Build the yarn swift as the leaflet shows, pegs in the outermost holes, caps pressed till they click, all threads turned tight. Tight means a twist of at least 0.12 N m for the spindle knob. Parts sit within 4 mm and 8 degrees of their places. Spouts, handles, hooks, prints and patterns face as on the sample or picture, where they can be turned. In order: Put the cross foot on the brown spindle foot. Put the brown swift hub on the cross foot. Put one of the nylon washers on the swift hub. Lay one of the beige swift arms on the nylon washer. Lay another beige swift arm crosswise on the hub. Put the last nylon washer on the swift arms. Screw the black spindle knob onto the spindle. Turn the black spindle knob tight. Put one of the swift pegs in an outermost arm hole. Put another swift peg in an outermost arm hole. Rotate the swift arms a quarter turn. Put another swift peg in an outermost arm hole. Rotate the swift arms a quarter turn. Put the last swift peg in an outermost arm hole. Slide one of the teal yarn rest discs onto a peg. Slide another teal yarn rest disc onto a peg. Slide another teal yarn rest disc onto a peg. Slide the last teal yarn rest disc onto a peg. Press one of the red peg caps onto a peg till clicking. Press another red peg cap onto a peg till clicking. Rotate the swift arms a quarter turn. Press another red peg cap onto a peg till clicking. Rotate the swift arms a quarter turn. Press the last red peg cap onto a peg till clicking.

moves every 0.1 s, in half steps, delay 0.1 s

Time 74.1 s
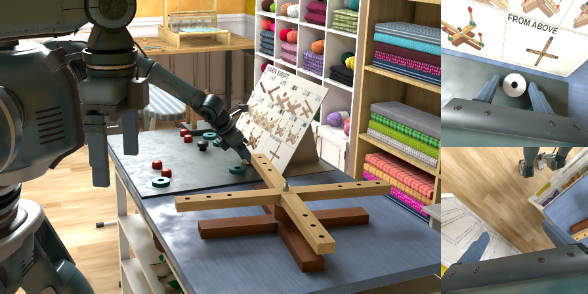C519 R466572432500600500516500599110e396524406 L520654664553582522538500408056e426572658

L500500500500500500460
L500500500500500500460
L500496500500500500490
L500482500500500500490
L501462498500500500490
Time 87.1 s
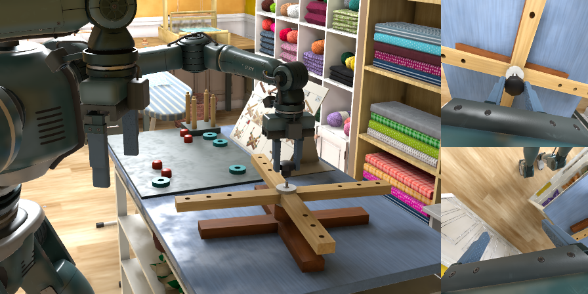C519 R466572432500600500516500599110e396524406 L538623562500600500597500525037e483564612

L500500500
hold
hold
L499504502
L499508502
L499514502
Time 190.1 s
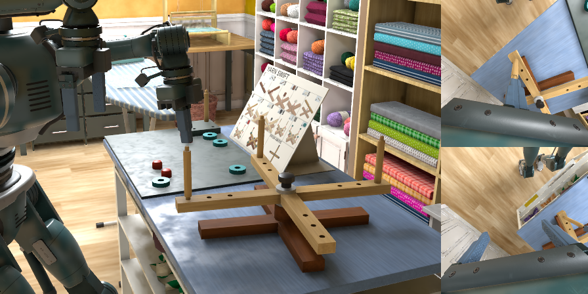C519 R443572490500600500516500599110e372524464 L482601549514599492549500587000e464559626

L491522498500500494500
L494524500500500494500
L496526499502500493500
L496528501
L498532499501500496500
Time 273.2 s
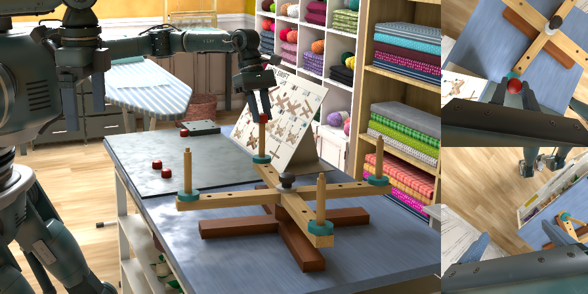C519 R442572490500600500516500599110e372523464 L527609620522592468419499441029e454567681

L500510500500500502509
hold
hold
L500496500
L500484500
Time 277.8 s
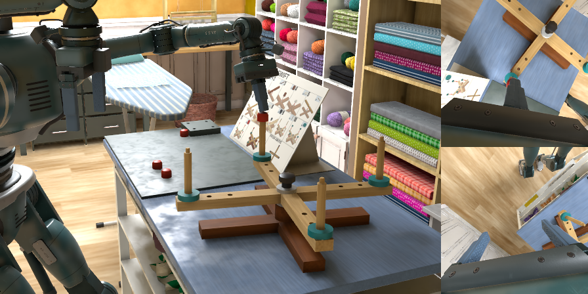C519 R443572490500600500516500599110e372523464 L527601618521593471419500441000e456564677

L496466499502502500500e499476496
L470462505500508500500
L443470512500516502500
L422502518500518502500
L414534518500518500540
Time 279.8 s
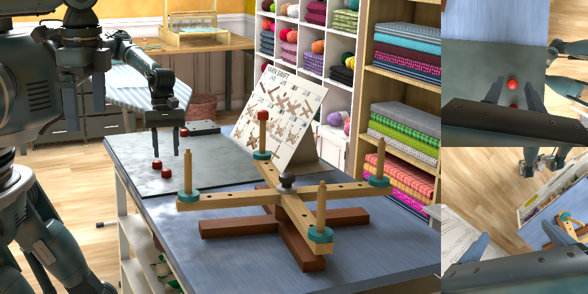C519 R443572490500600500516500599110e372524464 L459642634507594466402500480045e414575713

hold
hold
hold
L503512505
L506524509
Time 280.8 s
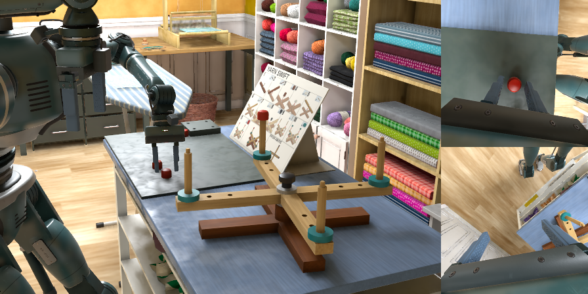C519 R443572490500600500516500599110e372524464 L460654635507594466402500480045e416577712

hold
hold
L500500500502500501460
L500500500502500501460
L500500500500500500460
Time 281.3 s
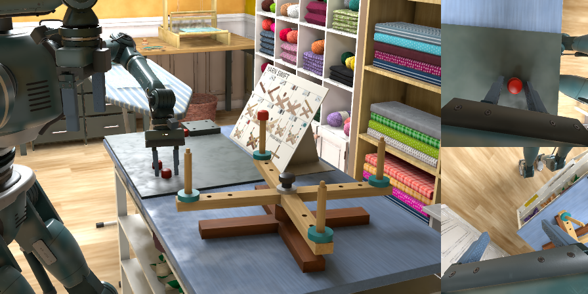C519 R443572490500600500516500599110e372524464 L460655635507594467402500481042e417576711

L500500500498500500467
hold
L500500500500500500500
L500498500
L500482500
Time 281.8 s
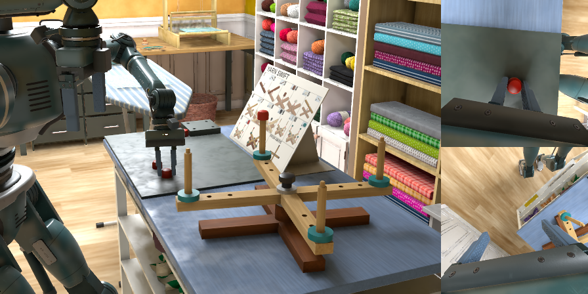C519 R443572490500600500516500599110e372524464 L460655635506594467402500481029e417576711

L502464500
L501444498
L503428489
L512424466
L521428443
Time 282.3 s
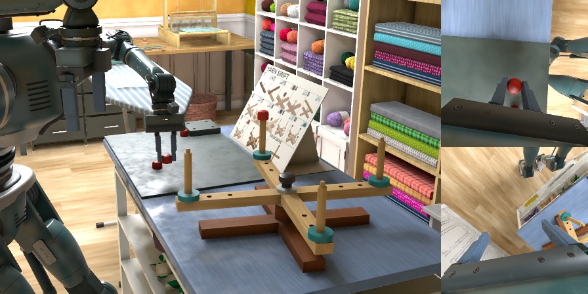C519 R443572490500600500516500599110e372524464 L461641634507594467402500480029e414574712

L528442423500498500500
L530452414e591492450
L529458408500498500500
L526458407500498500500
L524456405500496500500
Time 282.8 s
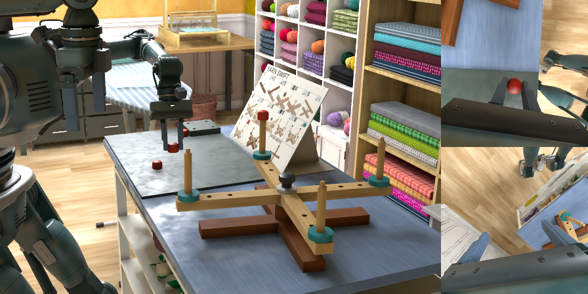C519 R443572490500600500516500599110e372524464 L469626610507594467402500479029e439572698

L520454408
L518454409500498500500
L518452409
L516450409500498498500
L516448409500496498500e544466413
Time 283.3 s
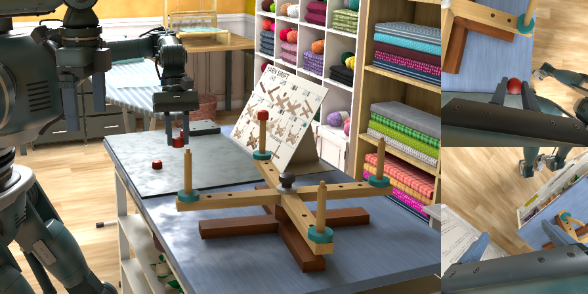C519 R443572490500600500516500599110e372524464 L474613585508594467403500476029e457567676

L517448411e536466415
L517450413498498500500e528466415
L518454415498496500500
L517460419
L512484439500498498500
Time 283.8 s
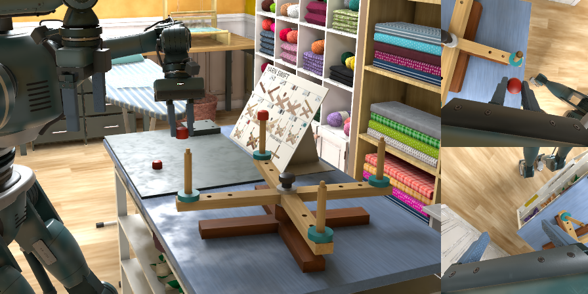C519 R443572490500600500516500599110e372524464 L478601564509594467404500474029e463560658

L508506465500498498500
L505512486
hold
hold
hold
L500500500
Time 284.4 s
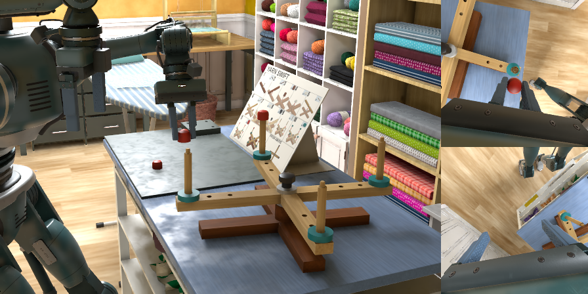C519 R443572490500600500516500599110e372524464 L480601557510594467404501473029e465559649

L501500498
L505502486
L508502473
L510502467
L511504468
L508510482500500498500
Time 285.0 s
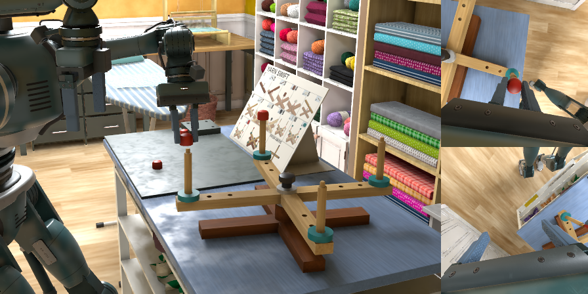C519 R443572490500600500516500599110e372524464 L481602551510594468404500473029e465559644

L502516493
L500518500
L498518500
L496516499501500498500
L491516498501500496500
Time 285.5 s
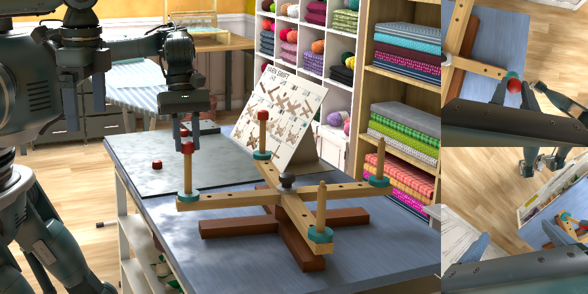C519 R443572490500600500516500599110e372524464 L482606550511594468404502473029e466561642

L491518498502500493500
L492520500502500493500
hold
hold
L500508502
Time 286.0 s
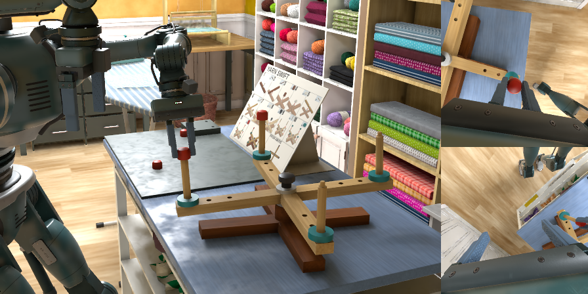C519 R443572490500600500516500599110e372524464 L480609549515594468404506473029e466561642

hold
L500508500500500500510
L502508500500500500509
hold
hold
L498496500
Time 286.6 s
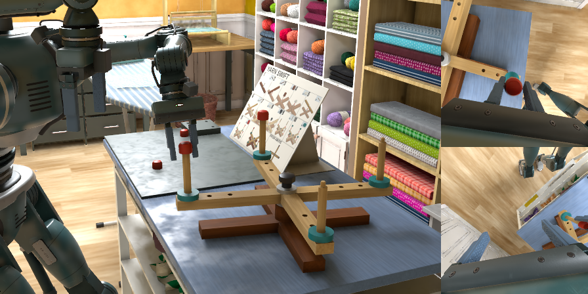C519 R443572490500600500516500599110e372524464 L480610549515594468404506473038e466562642

L500484502
L500470502
L502456500500500502500
L504450499
L508458498500500506500
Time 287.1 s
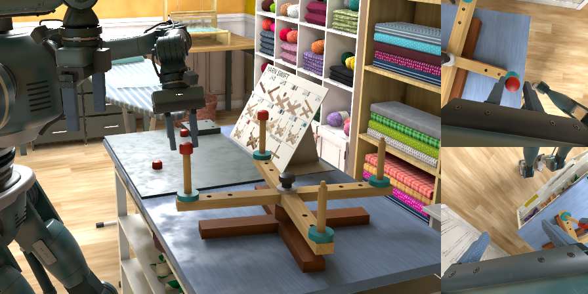C519 R443572490500600500516500599110e372524464 L480603550514594468404506473038e465559641

L510476500498500509500
L508490500
hold
hold
L500500500500500502462
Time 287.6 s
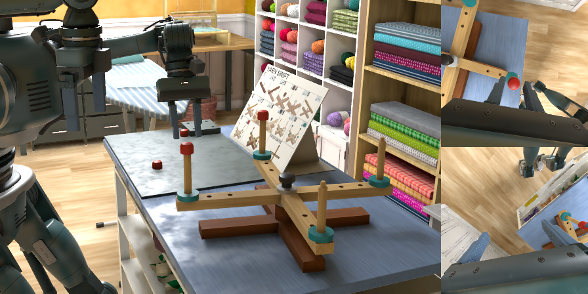C519 R443572490500600500516500599110e372524464 L482598549511594467404502473038e465557641

L500502500
hold
hold
hold
hold
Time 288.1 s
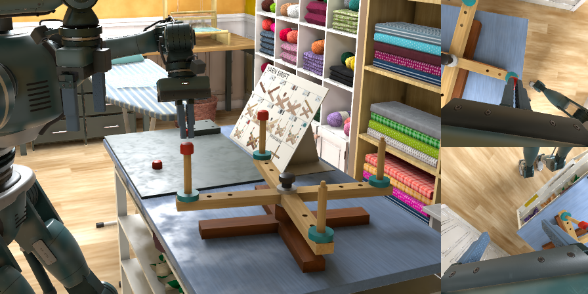C519 R443572490500600500516500599110e372524464 L482598549510594468404501473001e465557641

hold
hold
L498508500500500498500
L496518501
L494524500501500496500
L493522498502500491500
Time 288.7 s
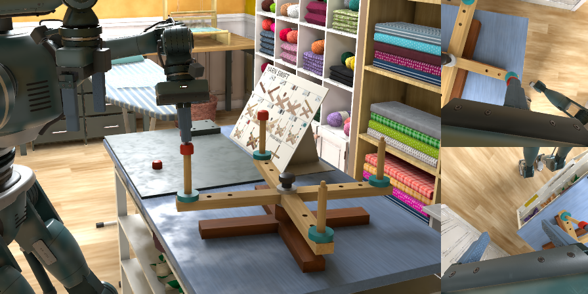C519 R443572490500600500516500599110e372524464 L481601549512594468404503473000e465558641

L491524498502500491500
L494526500502500493500
L496532501
L498540499501500498500
L500548500503498497500
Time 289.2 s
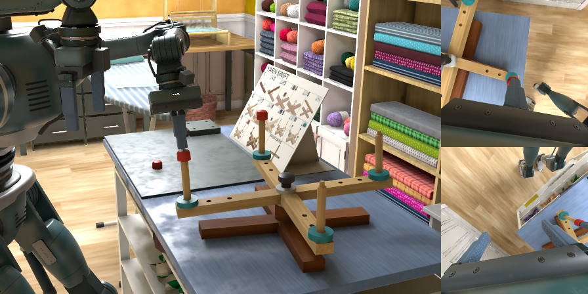C519 R442572490500600500516500599110e372524464 L479604549517593468404508473000e465559641

L500554502505498497500
L501554504
hold
L507550504505500505500
hold
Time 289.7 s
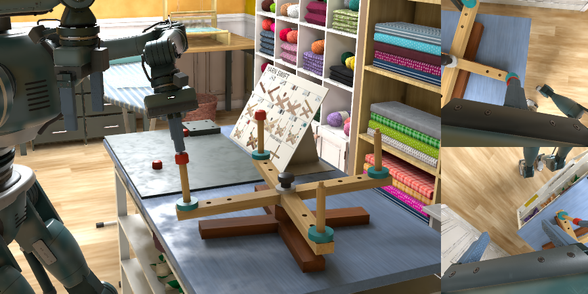C519 R442572490500600500516500599110e372524464 L478605549522592467405513473000e465559641

hold
hold
L509534504506500507500
L509516504505500511500
L511502501503500512500
L511490501502500510500
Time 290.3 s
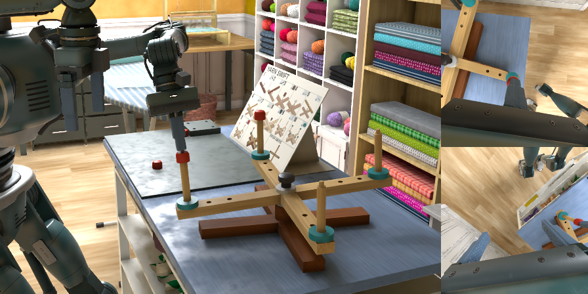C519 R442572490500600500516500599110e372524464 L479604549518593468404509473000e465559641

L511486501500500508500
L509486502498500509500
L509488502
L509488502499500504500
L504490501
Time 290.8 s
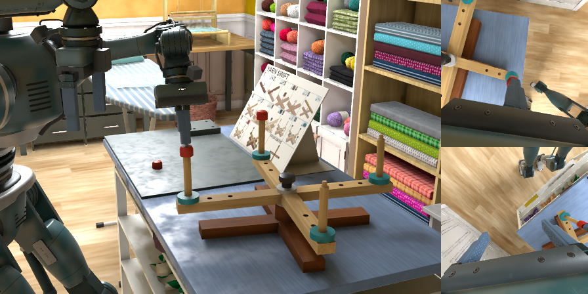C519 R443572490500600500516500599110e372524464 L482601549512594468404503473000e465558641

L500492500500500502540
L500496500500500500540
L500498500500500500540
L500502500500500500534
hold
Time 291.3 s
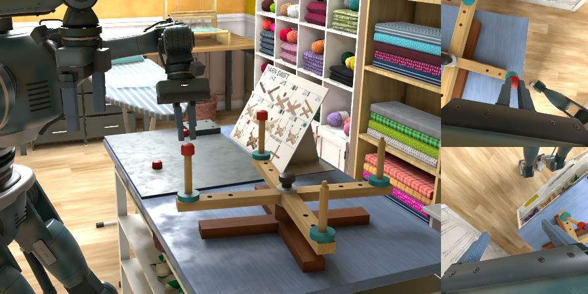C519 R443572490500600500516500599110e372524464 L482599549510594468404501473019e465558641

hold
L500500500
hold
L500502500
L500514500
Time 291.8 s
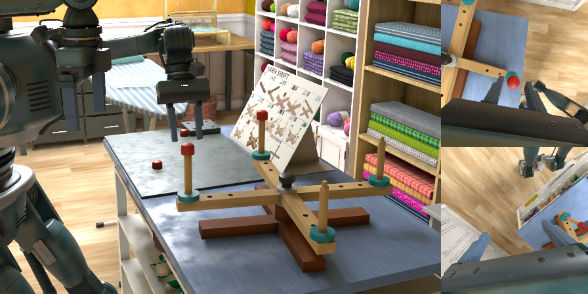C519 R443572490500600500516500599110e372524464 L482599549510594468404501473044e465558641

L500526502
L500532502
L500530502
L500520502
hold
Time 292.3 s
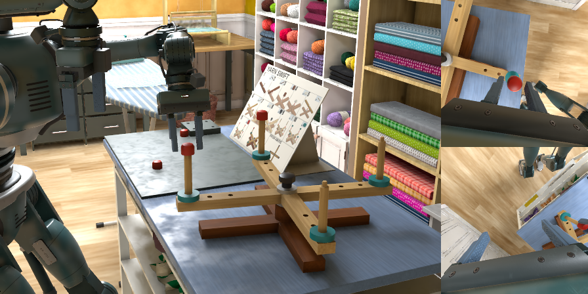C519 R443572490500600500516500599110e372524464 L482606550510594468404501473044e466562642

hold
L498500499500500500460
L498500500500500500460
L500500500500500500460
L502500500500500500467
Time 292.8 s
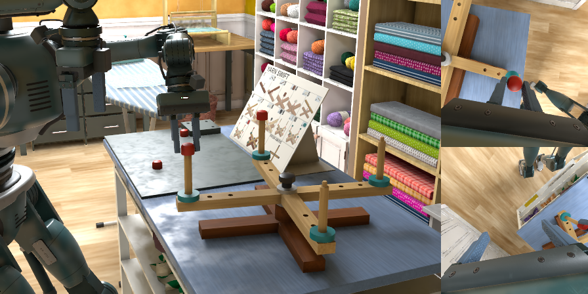C519 R443572490500600500516500599110e372524464 L482606550510594468404501473030e466562642

hold
hold
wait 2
L497500519
L496500542
L497500571e492494568
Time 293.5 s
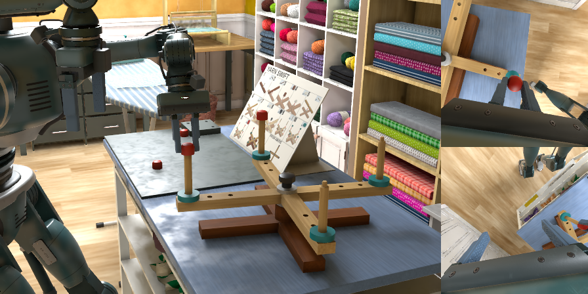C519 R443572490500600500516500599110e372524464 L481606552510594467404501473029e466562646

L500500591
L509500603
L518500603
L530500602
L537500598
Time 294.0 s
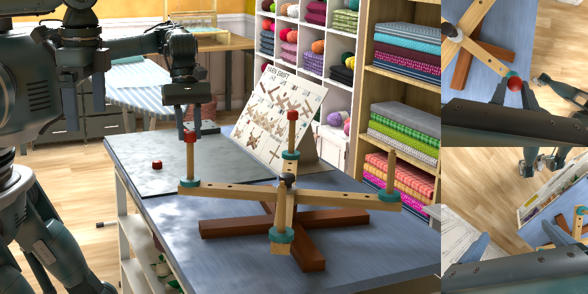C519 R443572490500600500516500599110e372524464 L482606574510594467404500473029e461562665

L547500596
L555500589
L566500582
L573500579
L580500571
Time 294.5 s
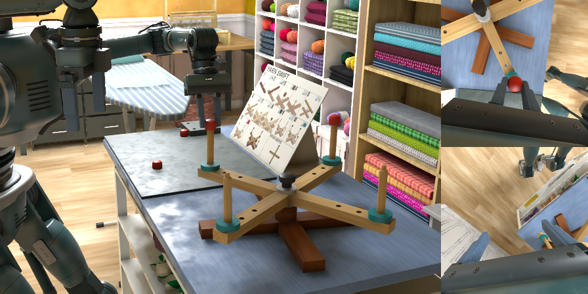C519 R443572490500600500516500599110e372524464 L497606601509594468404501473029e453566683

L582500562
L580500548e506498490
L575500537e512496481
L565500527500498498500e513498478
L554502519e515502476
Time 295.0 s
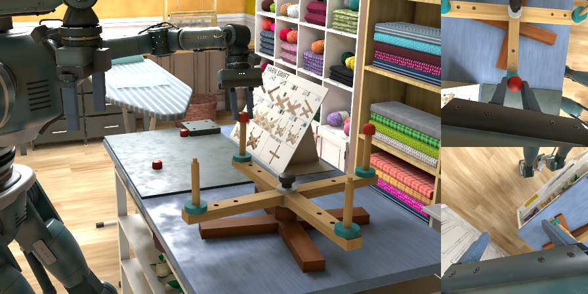C519 R443572490500600500516500599110e372523464 L517606615510594468404501473029e455566679

L547500515e516498473
L538500513
L522500507
hold
hold
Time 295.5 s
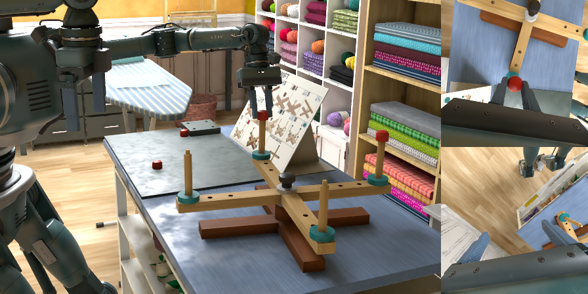C519 R443572490500600500516500599110e372523464 L527606618510594467404501472029e458566675

L500500500
hold
L500500502
L501500504500500500515
hold
hold
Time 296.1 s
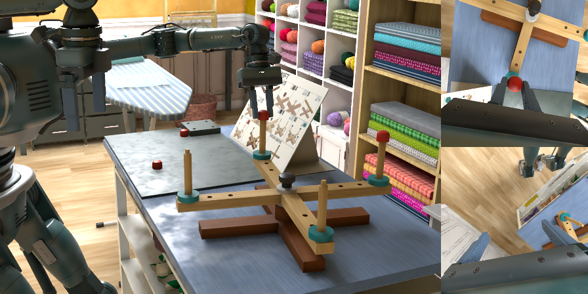C519 R443572490500600500516500599110e372523464 L527606619510594467404501472040e457566675

hold
L500498500
L500482500
L498462500
L487442505500504500500
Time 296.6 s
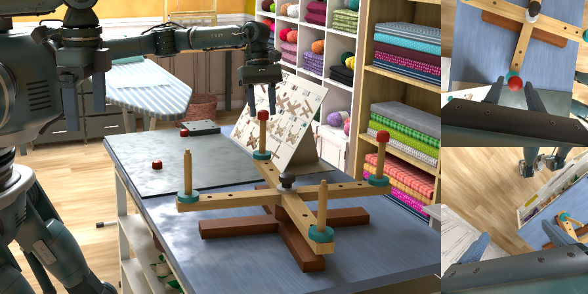C519 R443572490500600500516500599110e372523464 L527604619510594467404501472044e458565675

L470434514500510500500
L443464529498514500500
L421504540496518501500
L412536543496516501500
L409548541496514501500
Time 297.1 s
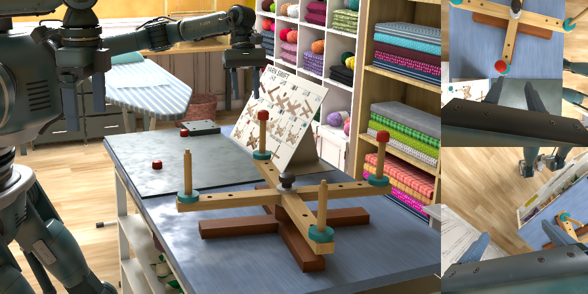C519 R443572490500600500516500599110e372523464 L511597627507593465401501484044e448564688

L410554537499512502500
L412556534499510502500
L411560533
L411560531498504500500
L413558530500506500500
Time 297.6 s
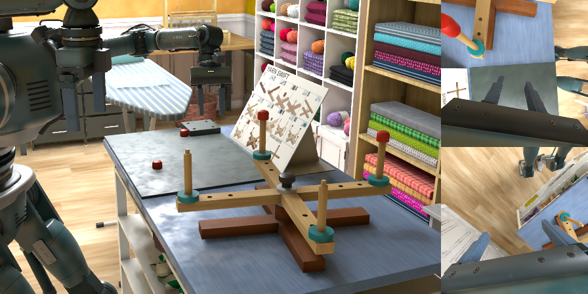C519 R443572490500600500516500599110e372523464 L487612636504593463400501492044e430571705

L415558530500506502500
L415560532500506502500
L416560535500506502500
L417558537502508501500
L419558539502510501500
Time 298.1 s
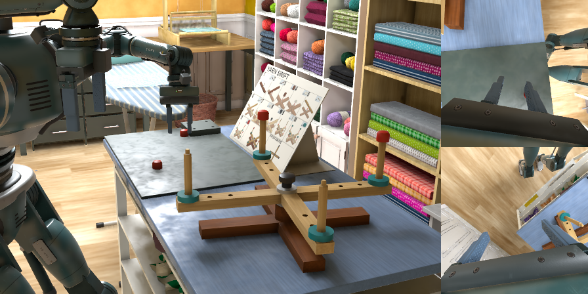C519 R443572490500600500516500599110e372523464 L465628645501593464400500498044e408571714

L427562537502510500500
L436564533502510500500
L456556521502508501500e468498506
L478544512502506501500e490504502
L493524504e499504502
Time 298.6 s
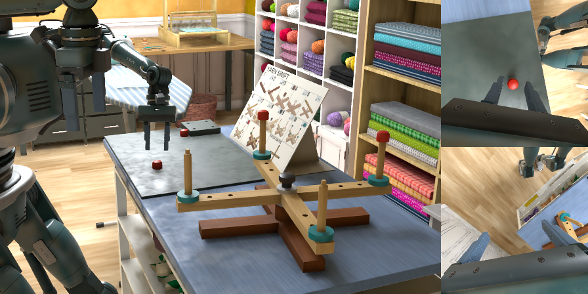C519 R443572490500600500516500599110e372524464 L450643651498594466400500506044e397570716

hold
hold
hold
L502512501
L505526503
L505536503
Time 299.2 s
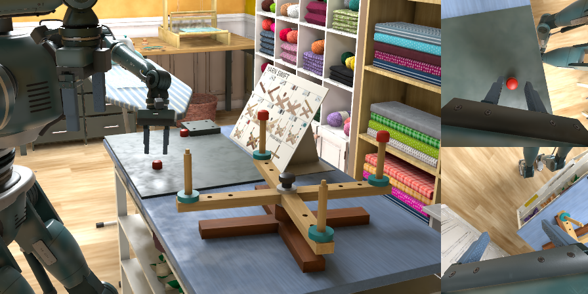C519 R443572490500600500516500599110e372524464 L450646652498594466400500506044e398570716

L503540503
L500536502
L500528502
L500516500
L500506500
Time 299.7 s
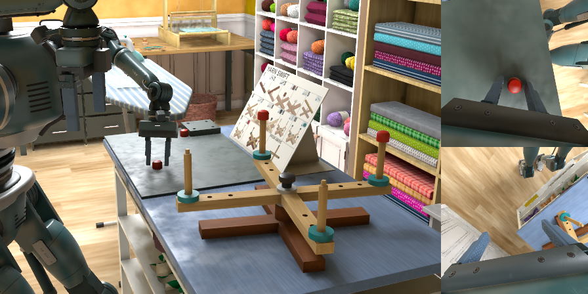C519 R443572490500600500516500599110e372524464 L451655652498594466400500506044e401572716

hold
L500500500500500500460
L500500500500500500460
L500502500500500500460
L500500500500500500467
